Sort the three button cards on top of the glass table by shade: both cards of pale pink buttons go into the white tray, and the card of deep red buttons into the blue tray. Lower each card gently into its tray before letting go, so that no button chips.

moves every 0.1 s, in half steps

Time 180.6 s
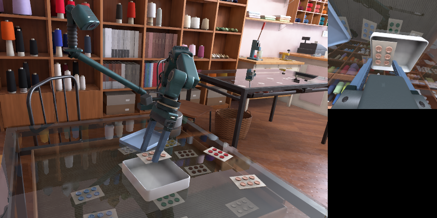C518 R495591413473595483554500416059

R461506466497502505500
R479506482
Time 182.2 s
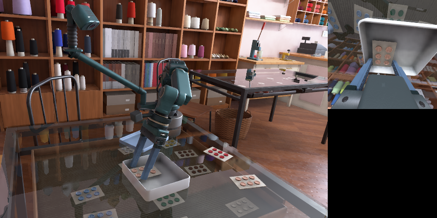C518 R489602406471594482554500416059

R500510500
R500508500500498500510
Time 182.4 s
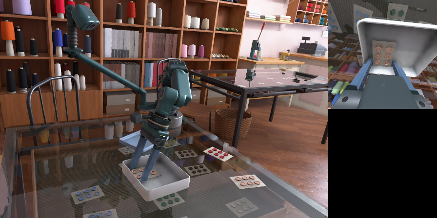C518 R489602406471594482554500416060

R500506500500500500505
hold
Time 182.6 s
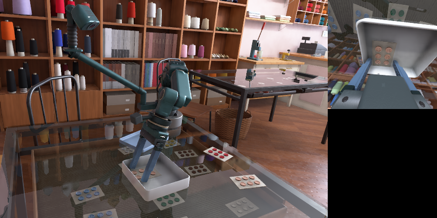C518 R489603406471594482554500416064

hold
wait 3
R502482502500500498500
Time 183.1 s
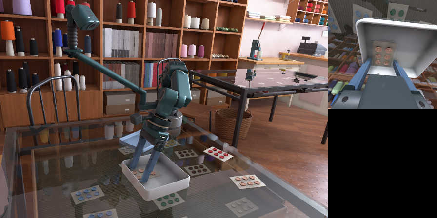C518 R489603406471594482554500416064

R507464503497504497500
R525446511491514490500
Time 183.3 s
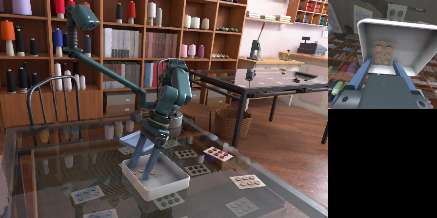C518 R489601407472594481553499415064

R548442520484528483500
R576452534480538476500
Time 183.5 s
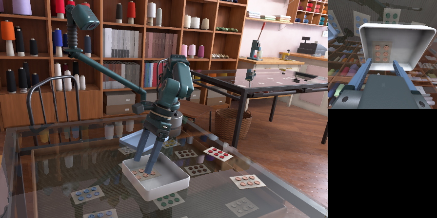C518 R492595408474594479547494412064

R596468544479544470500
R608484551482548467500
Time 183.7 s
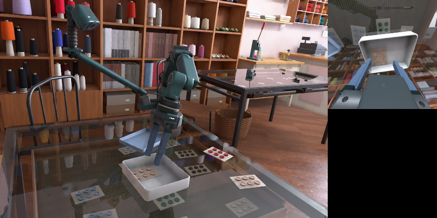C518 R500592411479595476535484408064

R612496556484548465500
R612500560488550464500
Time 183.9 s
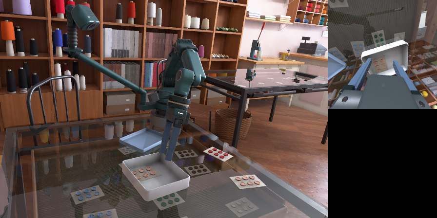C518 R510591416485595473519476405064

R611502563491550463500
R611502563495550462500
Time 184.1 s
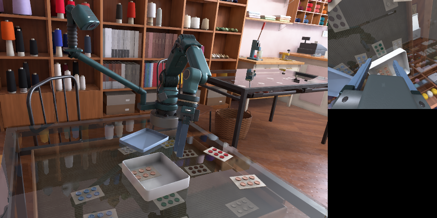C518 R520591421491595471502472404064

R609502565497548462516
R610502567501548461500
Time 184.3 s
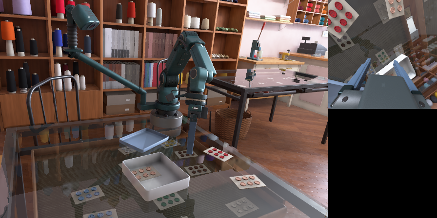C518 R529591427498596471484471406080

R608502569504548462500
R606506570508550461500
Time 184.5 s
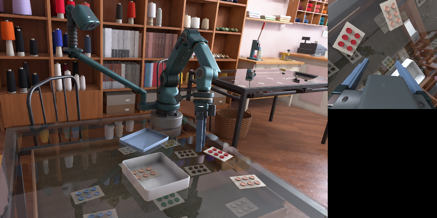C518 R539591433504596471468474409080

R604512570512550462500
R595526566514548464500
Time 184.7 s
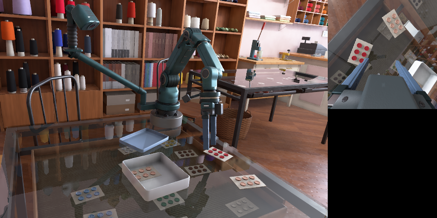C518 R548592439511595472452481415080

R581536559517546467500
R559540544517536474500
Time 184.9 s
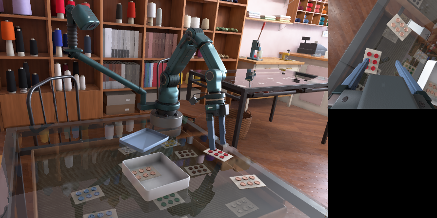C518 R555595444517595475439490422080

R542536529512526481500
R522528515508514488500
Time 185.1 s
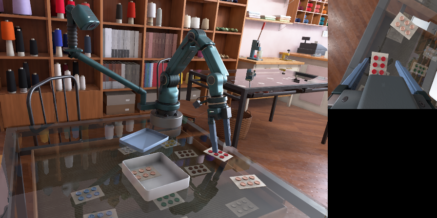C518 R559598447521595477431497427080

R510520508
hold
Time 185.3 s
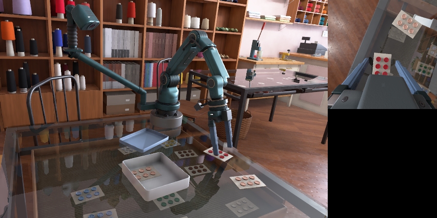C518 R561600448522595478429500429080

hold
hold
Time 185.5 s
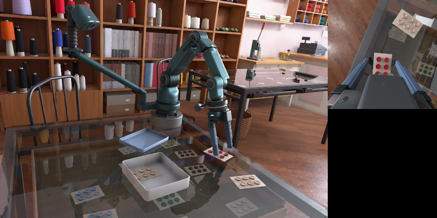C518 R561601448523595478429500429080

hold
hold
R500508498
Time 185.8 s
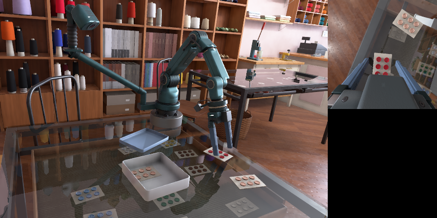C518 R561601448523595478429500429080

R500516498500500500491
R500520500
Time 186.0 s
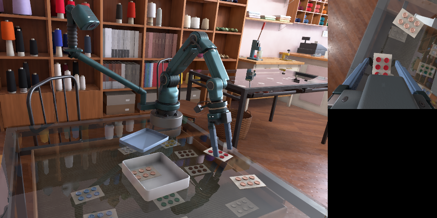C518 R561602448523595478429500429071

R500518500
hold
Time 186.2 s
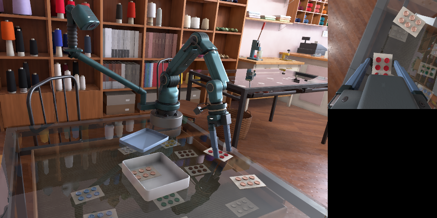C518 R561604448523595478429500429071

hold
hold
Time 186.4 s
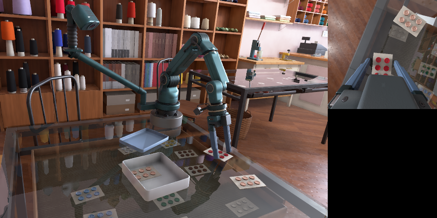C518 R561604448523595478429500429071

R500500500500500500485
hold
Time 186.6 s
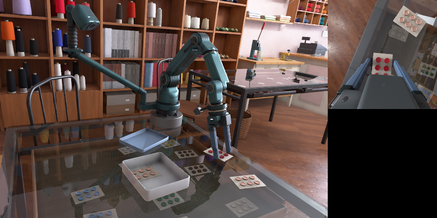C518 R561604448523595478429500429069

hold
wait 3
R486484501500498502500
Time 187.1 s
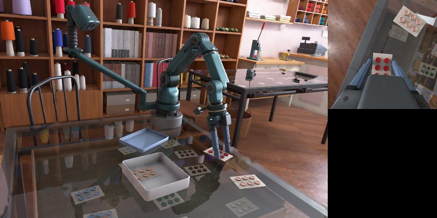C518 R561604448523595478429500429059

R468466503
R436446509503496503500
